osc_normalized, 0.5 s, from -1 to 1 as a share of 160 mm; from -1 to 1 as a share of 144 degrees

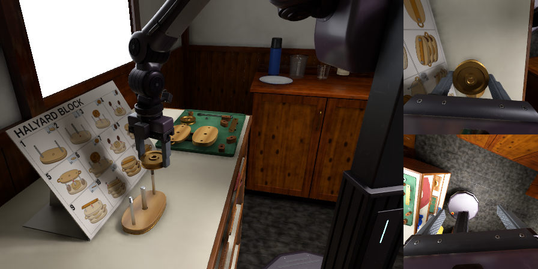R 457 -165 1242, 0 0 -100, 0 -100 0, 110. L -4 618 986, 1 -1 -100, -63 -77 0, 70. Base. Camera -689 613 1371, 89 -16 -42, -18 -98 0

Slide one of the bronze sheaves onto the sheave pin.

[0.000, 0.000, 0.000, 0.000, 0.000, 0.000, -1.00, -0.369, 0.187, -0.071, 0.000, 0.000, 0.000, -0.10, 0.000, 0.000, 0.000]
